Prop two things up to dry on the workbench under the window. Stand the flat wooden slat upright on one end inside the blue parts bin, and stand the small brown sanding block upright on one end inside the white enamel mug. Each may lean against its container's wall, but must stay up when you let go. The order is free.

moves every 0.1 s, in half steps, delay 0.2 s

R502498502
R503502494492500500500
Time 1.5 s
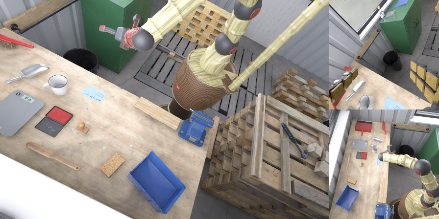C556 R479644430458560568589542518132e581538424

R508510479479500502500
R515524456458500504500
R524540429438502506500
R531550402423504507500
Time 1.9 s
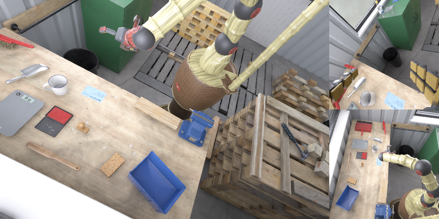C556 R480646426457565563589544514132e582537425

R535556385417506506500
R539560375418508502500
R537562371418512500486
R537564371420514501500
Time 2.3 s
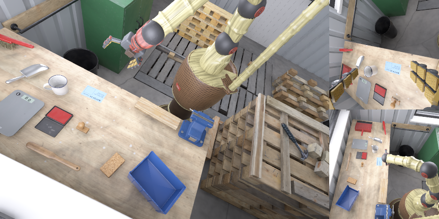C556 R486657406455585526586550486132e589533429

R539562371425516500474
R541562374427518498500
R541562374431520499462
R541564375437520500500
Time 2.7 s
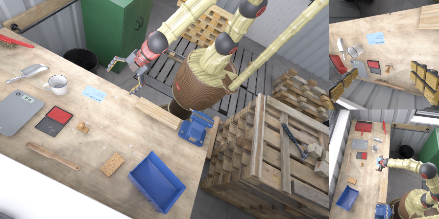C556 R493670379454588485581535453131e590534429

R545566372441520501463
R548568371449516500500
R543568374461508501500
R538566377473498501500e465574408
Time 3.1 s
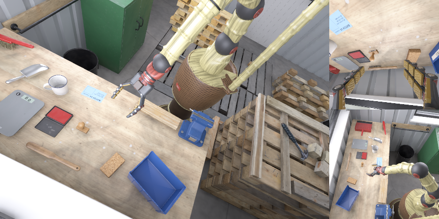C556 R500683354449575458572510432101e583541420

R538570381485488501500e469574410
R534570390494484501500e472574415
R529570402498484500500
R519556426498488500500
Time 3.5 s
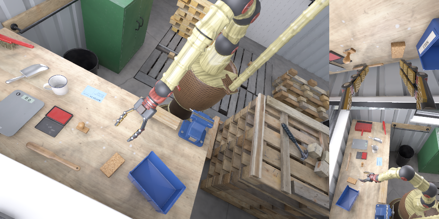C556 R507697329450568447573501432086e577555402

R511544455500492498500
R506524481
R503508494
hold
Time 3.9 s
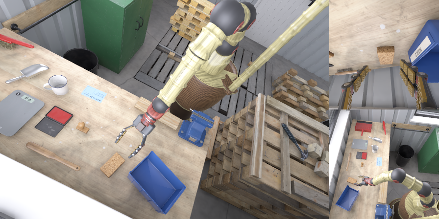C556 R509709315454568444577500437086e574566391

hold
hold
hold
R501496504
R501494504
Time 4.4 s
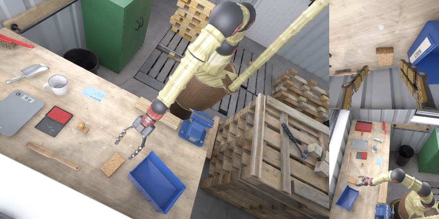C556 R510709314454568443578500437086e574568390

hold
R501494504
hold
hold
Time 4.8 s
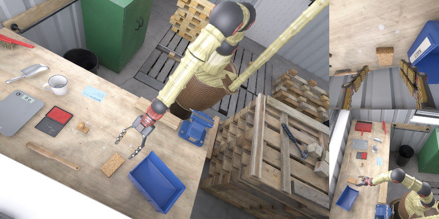C556 R510709315454568443578500437086e574567390

R499510496
R496524489
R492542486500498500500
R491546486
R490548488
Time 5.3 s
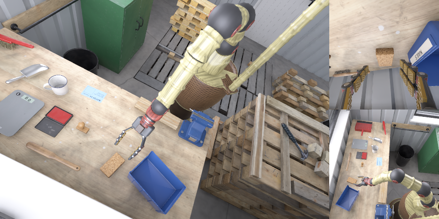C556 R509712314454569443578500437086e573570388

R492540490
R495528495
R498514498
R500504500
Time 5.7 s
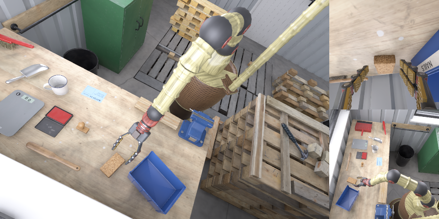C556 R507722310455569443578500438086e569579384

hold
hold
R500496502500500500464
hold
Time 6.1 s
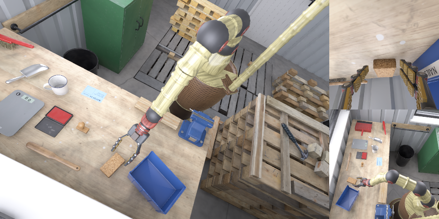C556 R506724310455569443578500438086e568581383

hold
hold
hold
hold
hold
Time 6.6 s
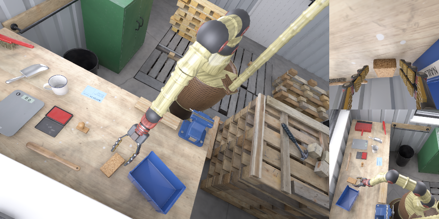C556 R506724310455569443578500438082e568581383

hold
hold
hold
hold
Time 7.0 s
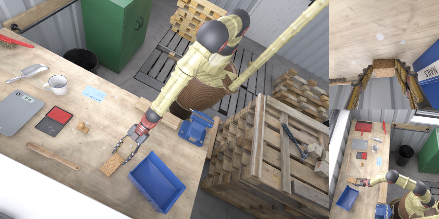C556 R506724310455569443578500438061e568581383

hold
R501482504498500502500
R499466506499498504500
R491440513502490509500
R481422525507482516500
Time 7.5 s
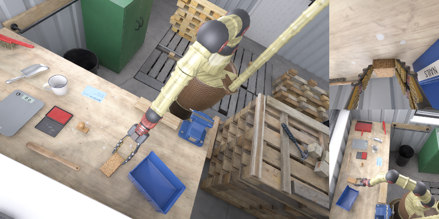C556 R506724310455568443578500438061e568581383

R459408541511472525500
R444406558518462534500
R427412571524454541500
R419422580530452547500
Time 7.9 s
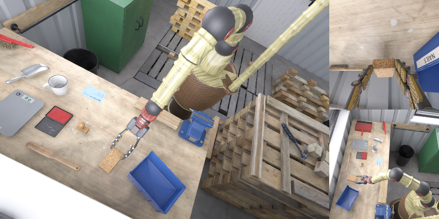C556 R502710314454566441584511448061e569571391

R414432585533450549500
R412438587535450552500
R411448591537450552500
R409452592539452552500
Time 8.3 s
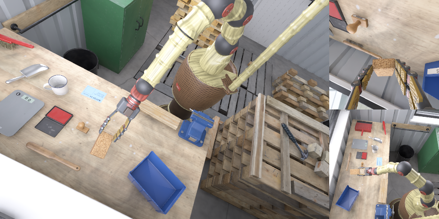C556 R487695329455564438588545483061e565561406

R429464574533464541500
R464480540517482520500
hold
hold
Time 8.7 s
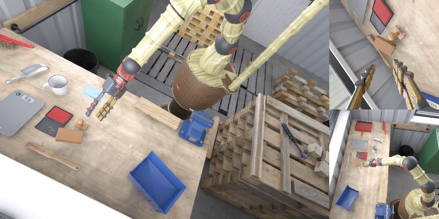C556 R469686346454565439566571525050e560557418

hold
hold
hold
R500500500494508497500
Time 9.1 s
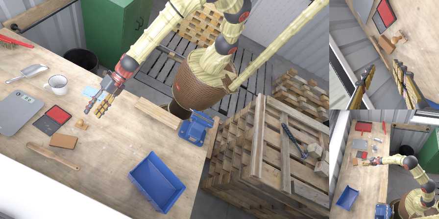C556 R469685347454565440565571527050e560557418

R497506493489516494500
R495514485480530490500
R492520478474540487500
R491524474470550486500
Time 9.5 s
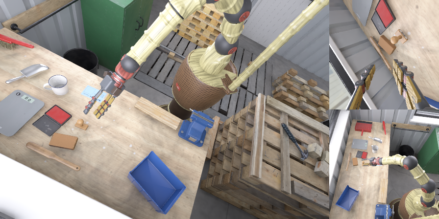C556 R468686347452564440567571521050e560558417

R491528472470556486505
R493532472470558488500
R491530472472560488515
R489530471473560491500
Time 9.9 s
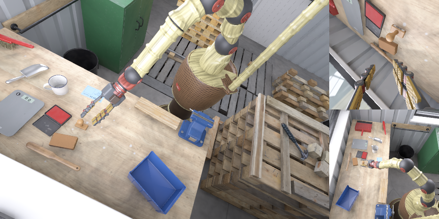C556 R466691341439558446575565485050e561565411

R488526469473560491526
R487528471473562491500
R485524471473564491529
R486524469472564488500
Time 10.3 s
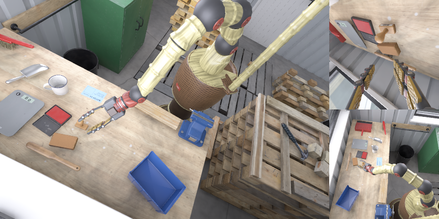C556 R463698335424554463564553445057e563574398

R484522466468566488500
R484522468464566485500
R486522469463564483500
R486518469463560481500
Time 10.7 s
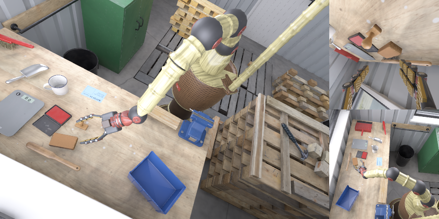C556 R459704328417555488535534413086e563583384

R489514471465550481500
R492510480472536486500
R494504489481520492500
R499500496491508496500
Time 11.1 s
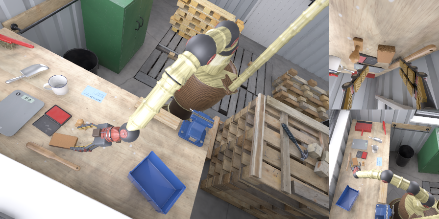C556 R455709321424565507498508400086e561592376

hold
hold
R501496504500500500500
hold
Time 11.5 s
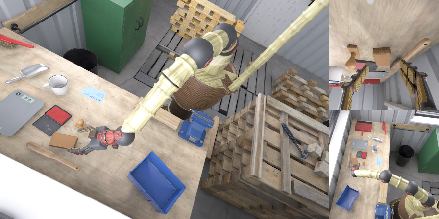C556 R455710319427568509488500401086e560594375

hold
R496506509
R491518515
R487536516500498500500
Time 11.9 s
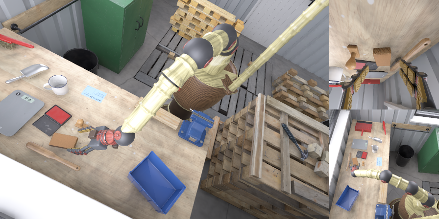C556 R455710319427568509488500401086e560594375

R485542513
R486544509
R487538506
R491526502
